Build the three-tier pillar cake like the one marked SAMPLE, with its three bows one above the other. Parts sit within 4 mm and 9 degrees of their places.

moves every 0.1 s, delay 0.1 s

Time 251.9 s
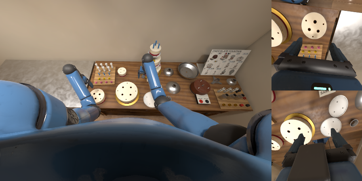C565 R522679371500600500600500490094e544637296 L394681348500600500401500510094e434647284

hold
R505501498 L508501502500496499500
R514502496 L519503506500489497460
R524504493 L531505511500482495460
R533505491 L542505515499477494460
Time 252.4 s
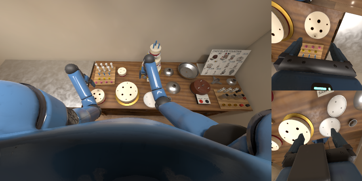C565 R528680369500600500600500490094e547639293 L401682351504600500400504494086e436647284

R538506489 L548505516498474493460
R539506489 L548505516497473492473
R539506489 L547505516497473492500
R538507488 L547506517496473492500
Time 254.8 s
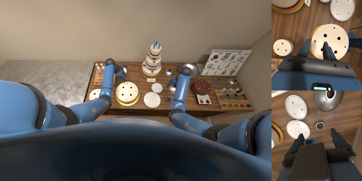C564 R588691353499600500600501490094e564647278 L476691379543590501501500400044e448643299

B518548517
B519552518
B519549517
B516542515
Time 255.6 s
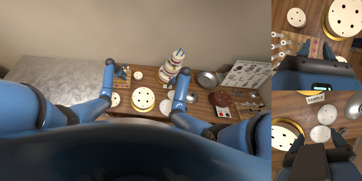C565 R591690352501600500600499490094e569647276 L479692378545589500501500400044e453643297

L503498499500500501500
hold
hold
hold
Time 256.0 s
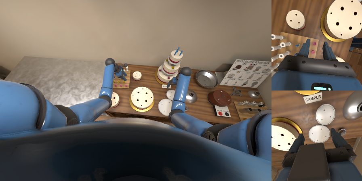C565 R590691352500600500600500490094e567647277 L478692378544590500501500400044e451643298

hold
hold
hold
hold
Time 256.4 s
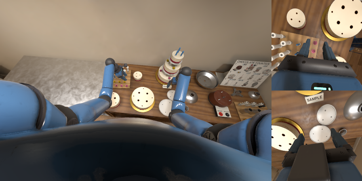C565 R590691352500600500600500490094e567647277 L478692378544590500501500400044e451643298

R500502500 L500502500
R499507500e500508500 L499508500e500508500
R499515500e500517500 L499516500e500517500
R499522500e500522500 L499522500e500522500
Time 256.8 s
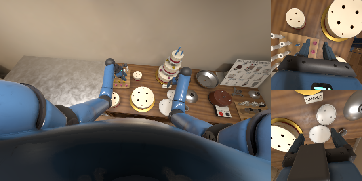C565 R590691352500600500600500490094e568647277 L478692378544590500501500400044e451643298

R500526500e500522499 L500525500e500521500
R501525500e500521499 L501524500e500520500
R501521500e500520500 L501521500e500520500
R500519500e500520500 L500520500e500520500
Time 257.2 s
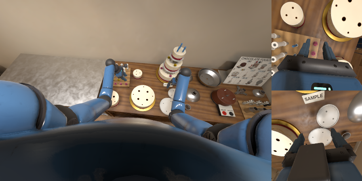C565 R590693352500600500600500490094e567646277 L478694378544590500501500400044e451642298

R499518500e500520500 L499519500e500520500
R499519500e500520500 L499519500e500520500
R500519500e500520500 L500519500e500520500
R500518500e500520500 L500518500e500520500
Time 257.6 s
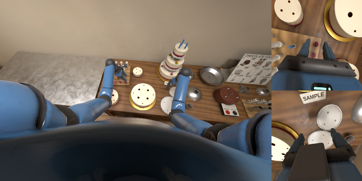C565 R590692352500600500600500490094e567647277 L478694378544590500501500400044e451643298

R500514500e500520501 L500513500e500520500
Re500512501 L500506500e500513500
R500501499
hold
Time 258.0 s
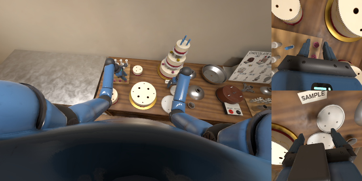C565 R590690352500600500600500490094e567647277 L478691378544590500501500400044e451643298

hold
R500500500
hold
hold
hold
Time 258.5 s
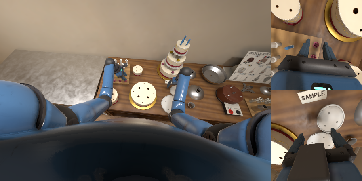C565 R590690352500600500600500490094e567647277 L478692379544590500501500400044e451643299

L500500499
hold
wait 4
L499500500
hold
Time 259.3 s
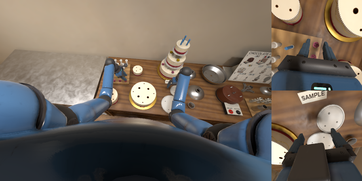C565 R590691352500600500600500490094e567647277 L478692378544590500501500400044e451643298

hold
hold
L499508499
L498517498
